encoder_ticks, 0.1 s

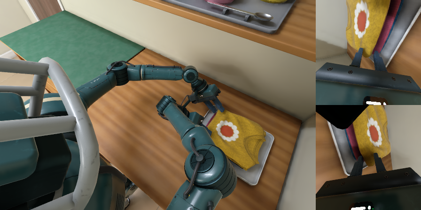R joints 102 -20 -120 70 -106 97 57, 506 45 881, 56 -55 -62, 27 -59 76, 32. L joints 71 37 -71 75 101 -49 -130, 629 107 881, 36 -67 -65, -26 59 -76, 32. Torso joints 315. Base. Camera 197 -136 1492, 28 52 -81, 88 -48 -1
3207,1819,680,2850,846,3155,2695,32,2852,2471,1235,2898,3192,1489,574,32,315,0,0,2048

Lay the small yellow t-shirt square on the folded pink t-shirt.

3207,1816,689,2849,848,3151,2695,32,2857,2483,1230,2910,3183,1482,590,32,315,0,0,2048
